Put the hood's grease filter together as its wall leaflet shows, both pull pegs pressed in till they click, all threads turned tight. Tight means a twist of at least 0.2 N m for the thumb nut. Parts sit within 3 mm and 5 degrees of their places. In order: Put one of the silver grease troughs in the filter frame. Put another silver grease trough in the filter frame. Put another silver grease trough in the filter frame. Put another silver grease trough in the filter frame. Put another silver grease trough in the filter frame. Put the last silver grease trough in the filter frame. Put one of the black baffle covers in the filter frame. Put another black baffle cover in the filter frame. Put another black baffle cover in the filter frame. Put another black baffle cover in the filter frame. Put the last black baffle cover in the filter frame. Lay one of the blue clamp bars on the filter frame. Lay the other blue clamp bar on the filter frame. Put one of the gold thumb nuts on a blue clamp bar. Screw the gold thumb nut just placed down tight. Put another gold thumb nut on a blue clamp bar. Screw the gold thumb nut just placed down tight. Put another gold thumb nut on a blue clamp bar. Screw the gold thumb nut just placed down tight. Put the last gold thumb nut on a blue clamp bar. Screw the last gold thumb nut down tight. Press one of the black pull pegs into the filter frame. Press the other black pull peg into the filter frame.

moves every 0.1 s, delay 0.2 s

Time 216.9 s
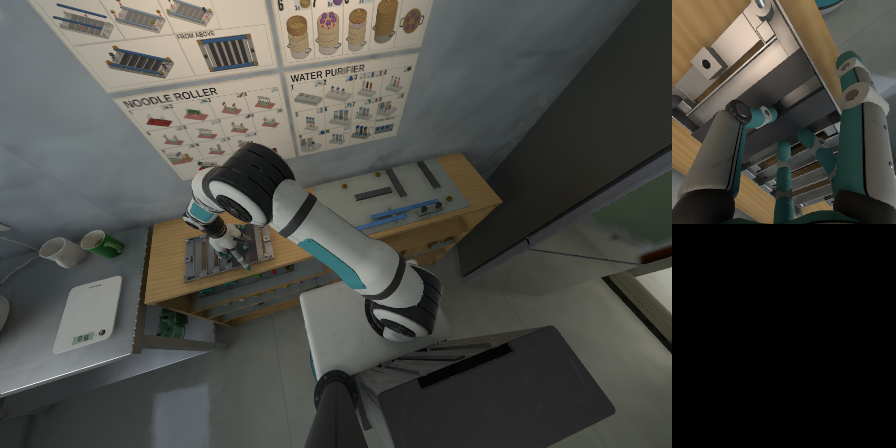C560 R408698338504600502404505472036t500473647i590470645m516520646r485520646l411471645e473566303

R536477512499491503500i516495489
R549485517499487501500i511496491m500501501l488496491
R557492520499485500500i507498493r500501501l493497494
R561495522500484500500i505499496l495498495
R562495521501484500500i503499497
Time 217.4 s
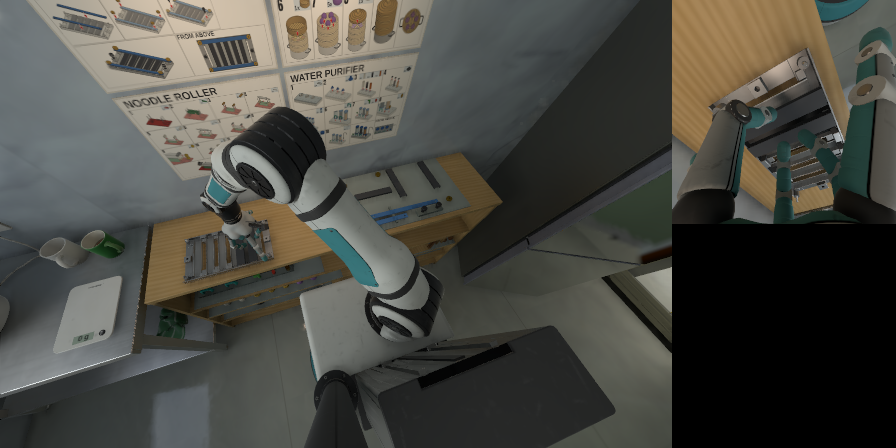C560 R428688345500600500411500455038t500473647i610464632m516521647r484522646l390464632e488552305

R561495520500484499500l498500498
R557495519500485499500l496499496
R544496515500488499500l496499496
R530497510501492499500i502499498
R515498505501496499500i502499498l496499496
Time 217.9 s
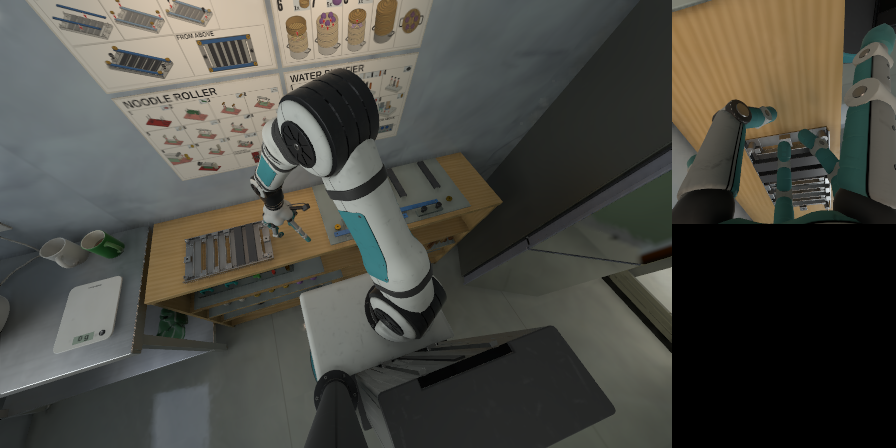C560 R456686355499600500425499434038t500472647i609464632m516522647r484522647l390464632e501545308

hold
R501499499500500500500i504499496
hold
hold
R501499500
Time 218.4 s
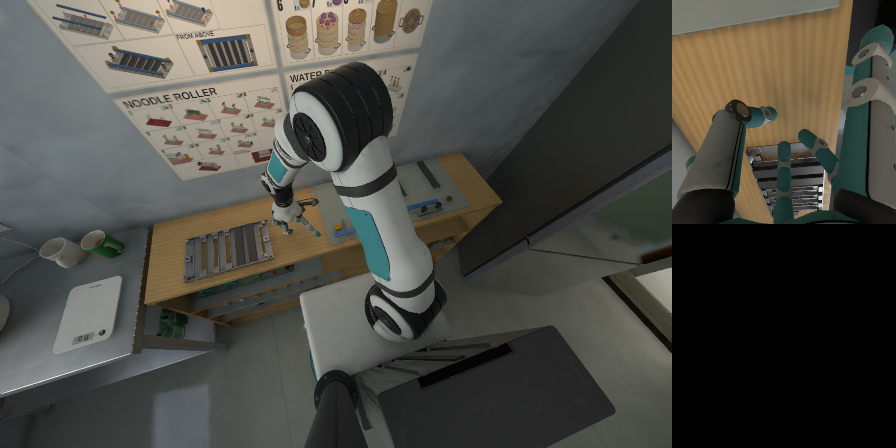C560 R461685356500600500429500430038t500472647i609464633m516522647r484522647l389464631e504544308

hold
hold
R501500499
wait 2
R501499500
hold
R506499502
R515499507500502500500
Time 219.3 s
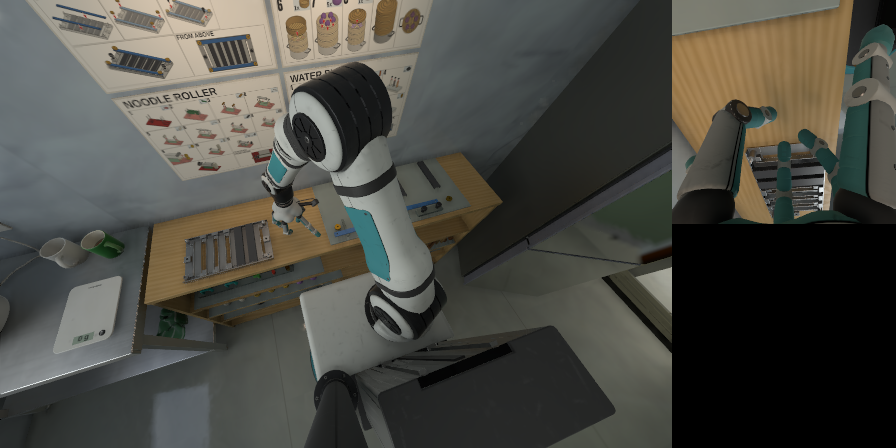C560 R461686357500600500429500430038t500472647i609464633m516522647r484522647l389464631e504544309

R529499515500504500500
R545499524500505500500
R556500530500507500500
R561500533500508500500
R563499534501508500500
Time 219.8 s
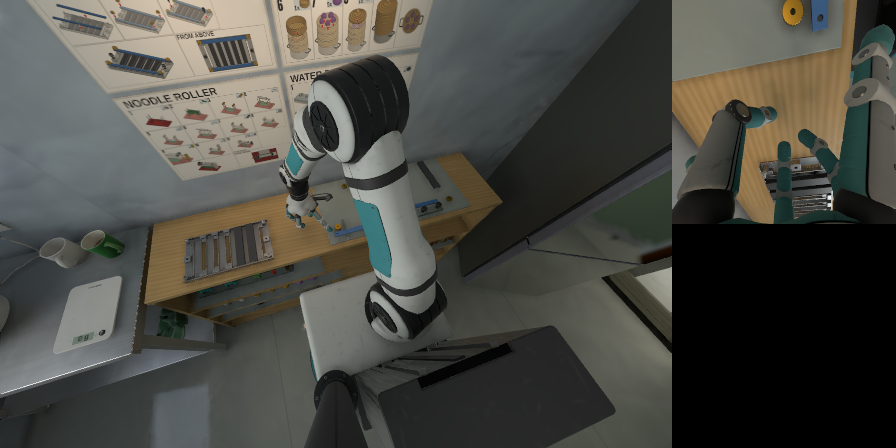C560 R476686365500600500425500434038t500472647i609464633m516522647r484522647l389464631e510543311

R563499534501508499500
R563499534500507499500
R563500534500507499500
R564500534501508499500
R564500534501508499500
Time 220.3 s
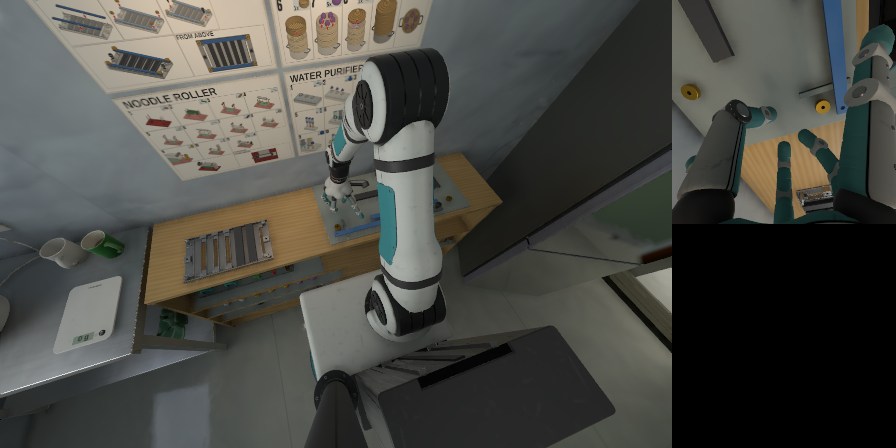C560 R509686382499600499416499446038t500472647i609464633m516522647r484522647l389464631e524544320

R563500534500508499500
R563499535500508499500
R563499535501508499500
R563500534501508500500
R561500533500508500500
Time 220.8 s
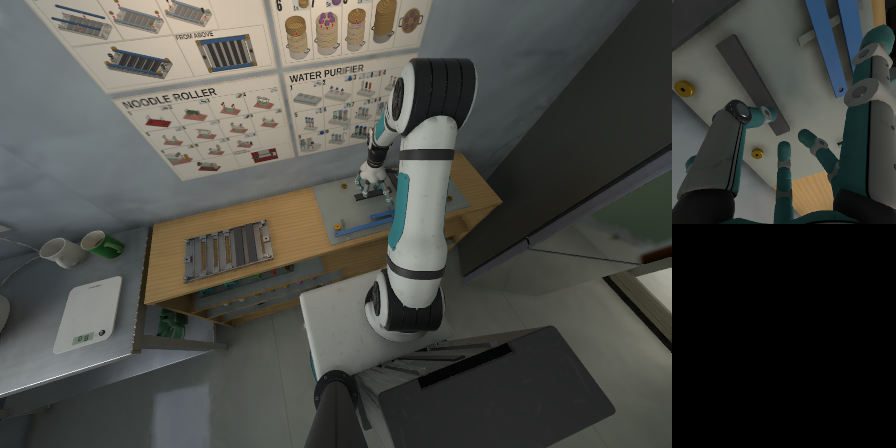C560 R546686402500600500408500460038t500472647i609464633m516522647r484522647l389464631e541551331

R559500532500507499500
R550499526501506499500
R535499518501504499500
R519499510501503499500
R507499504
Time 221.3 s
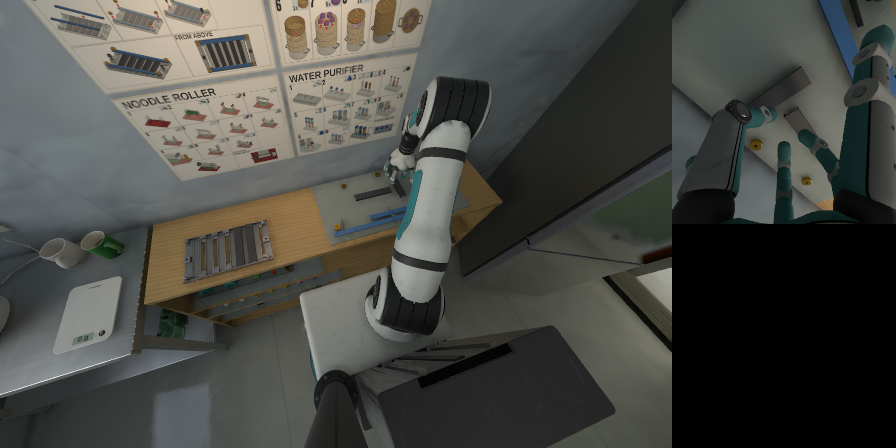C560 R574687417499600500404499471038t500472647i609464633m516522647r484522647l389464631e554562338

hold
hold
hold
hold
R499499499
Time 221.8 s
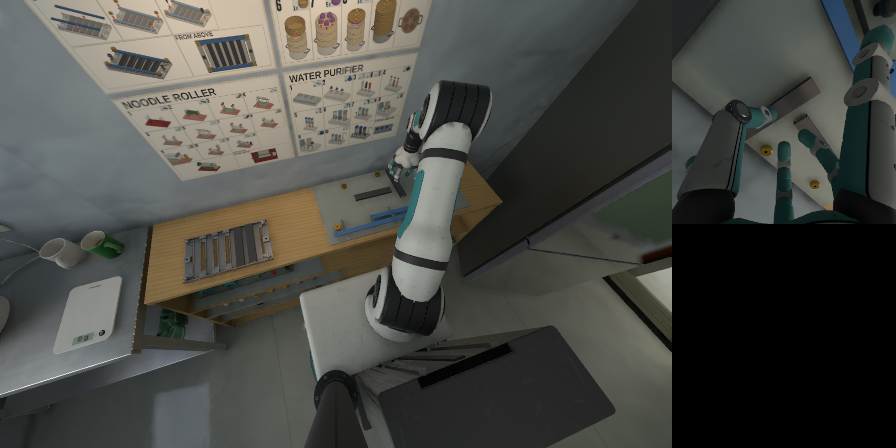C560 R576687418500600500404500473038t500472647i609464633m516522647r484522647l389464631e555563339

hold
R499499499
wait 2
R500506499
R500515499
R500524499
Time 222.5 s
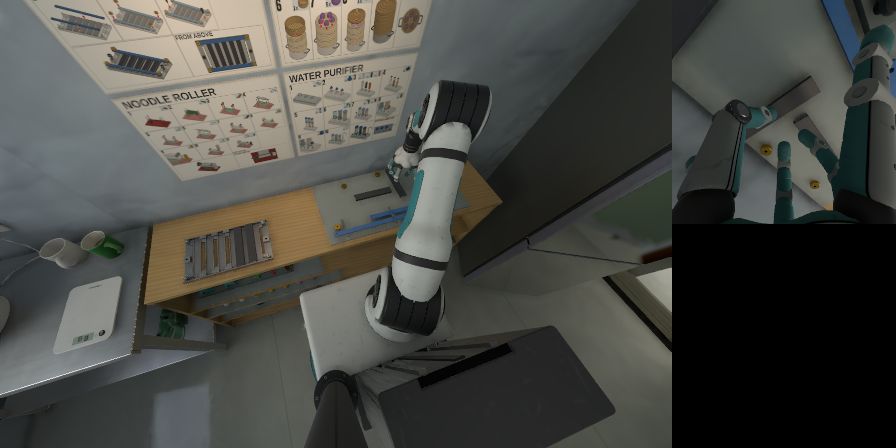C560 R575688418500600500404500473038t500472647i609464633m516522647r484522647l389464631e555563339

R500528499
R500526499500499500500
R500520499
R500512499
R500507499
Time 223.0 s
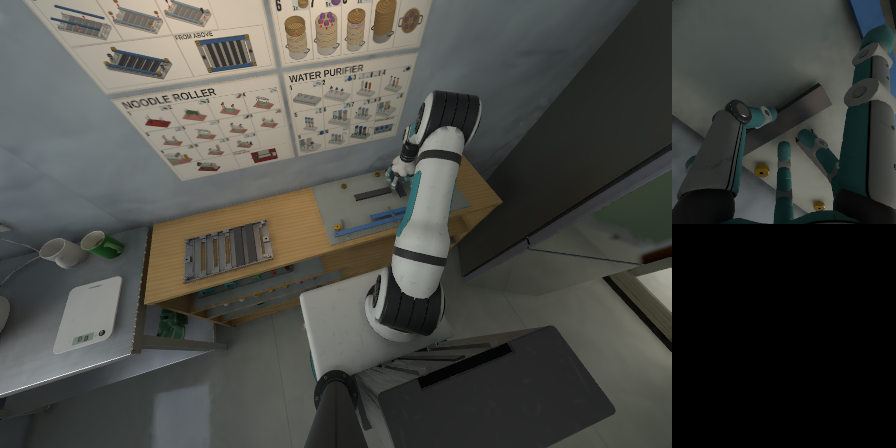C560 R575701418500600500404500472038t500472647i609464633m516522647r484522647l389464631e556571344

hold
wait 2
Rt500502500m498498500r501498500l499499498
Rt500506500m496495500r503495500
hold
R499500499t500506499m496495499r503495499
